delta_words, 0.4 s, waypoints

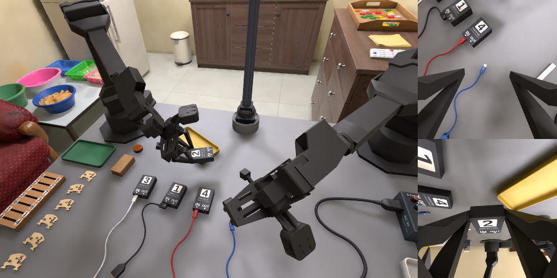R -82 486 458, 54 84 3, -7 0 100, 44. L 47 459 267, -30 90 31, 84 10 53, 66. Camera 563, -5 68 73, 100 7 0

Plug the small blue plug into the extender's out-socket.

R left 29 down 2 away 28 cw 11 close 4 L left 35 down 38 away 1 tipnear 3 cw 6 tipright 3
